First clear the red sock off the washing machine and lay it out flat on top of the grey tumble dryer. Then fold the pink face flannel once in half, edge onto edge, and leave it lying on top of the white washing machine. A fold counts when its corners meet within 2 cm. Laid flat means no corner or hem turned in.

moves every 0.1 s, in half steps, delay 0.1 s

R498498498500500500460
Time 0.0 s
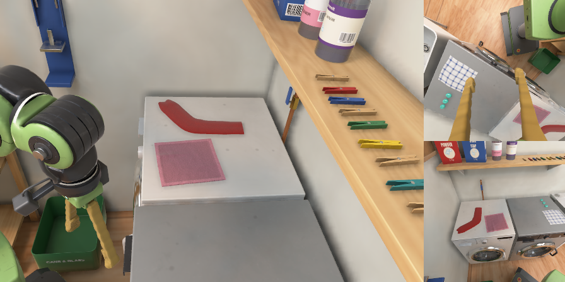C540 R458638338500600500421500562096e324545377

R500504518502496500460
R504510552504490500460
R506514586506486499460
R507516604506484499463
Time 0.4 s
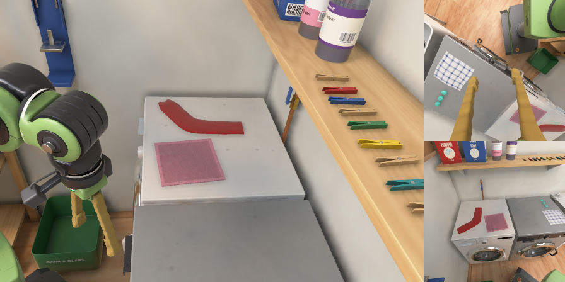C540 R459639345500600501419499558077e323545377

R507516610508482499500
R508516612510482499500
R508518614510480501500
R508518614510480501500
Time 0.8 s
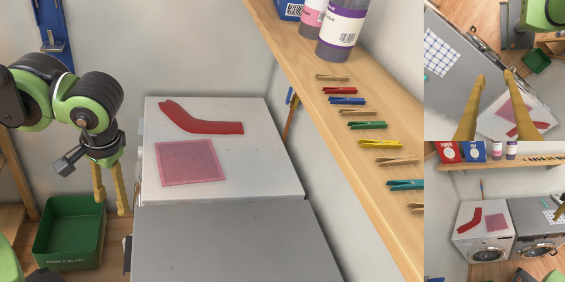C540 R460643366500600505413498549045e321545373

R508518614510482499500
R508516614512482499500
R508516614512480499500
R512516613510480501500
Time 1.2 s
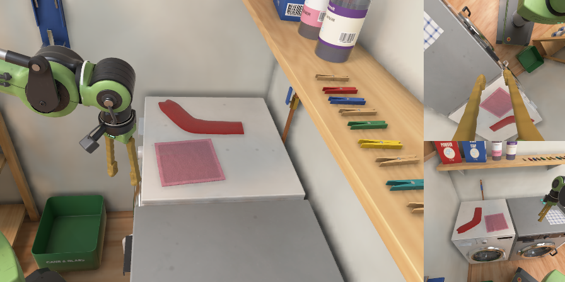C540 R462647393499599510406495535044e324545369

R510518614510482501500
R510518616510482499500
R508518614510482499500
R508518614512480499500
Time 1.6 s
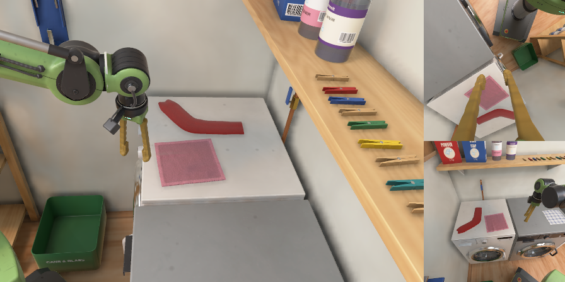C540 R464651417497599514403494522044e333544367

R510520614512480501500
R510520614510482501500
R510522614510482501500
R510522614510480499500
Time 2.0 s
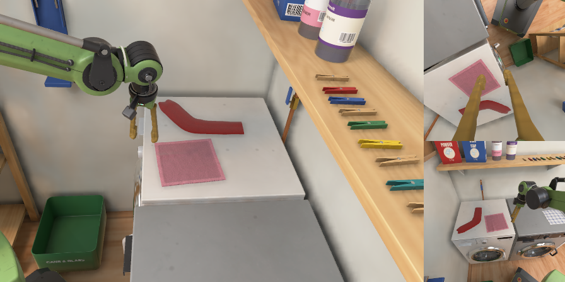C540 R466656441494598519401493508044e344543370

R510522614510480499500
R510522614510482499500
R510524612510482501500
R510526612510482501500
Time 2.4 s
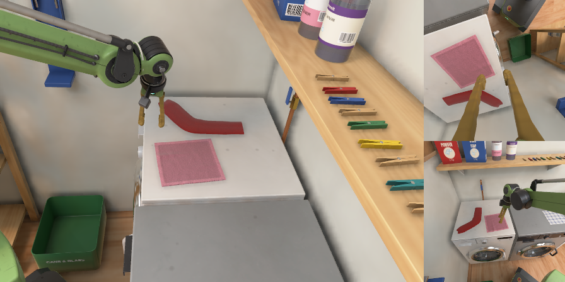C540 R468662465492597523400493494044e357544378

R510526614510482499500
R510526612510480499500
R510528612510480499500
R512532611510482501500
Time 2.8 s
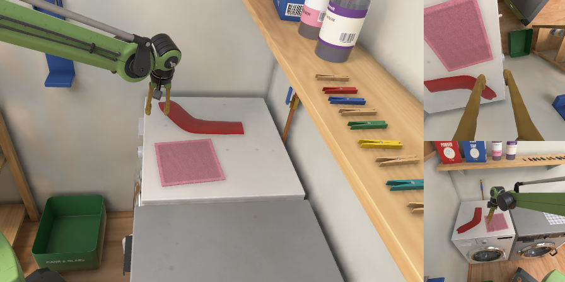C540 R469668488488595527402494480044e370547388

R510532612510482501500
R509532610510482499500
R509534610508482499500
R507534608508482499500
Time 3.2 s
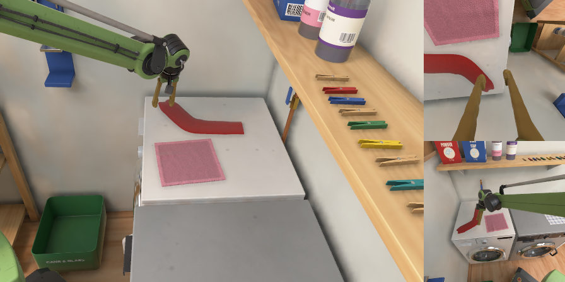C540 R471675512485594531406495467044e382553402

R509536608510482499500
R509538606510482499500
R509540604508482499500
R508540602508482501500
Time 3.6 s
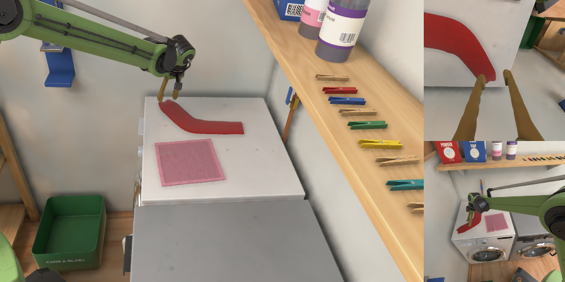C540 R473684534480592533411497454044e392562417

R507536588508484499500
R507530572508488499500
R502520546506492499500
R500508520
